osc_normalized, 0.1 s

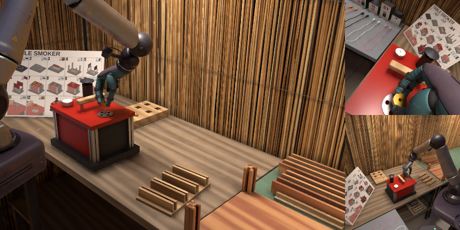R 495 -27 212, -22 7 -97, 33 94 0, 19, tips 15 27 124, 24 60 125, 6 62 125, -10 42 56, -22 42 51. Base. Camera -473 -705 654, 84 37 -39, 41 -91 2

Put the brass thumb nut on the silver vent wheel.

[-0.001, 0.003, -0.016, 0.000, 0.000, 0.000, 0.91, 0.000, 0.000, 0.000, 0.000, 0.000, 0.000, 0.000, 0.000, 0.000, 0.000, 0.000, 0.000, 0.000, 0.000, 0.000, 0.000, 0.000, 0.000]
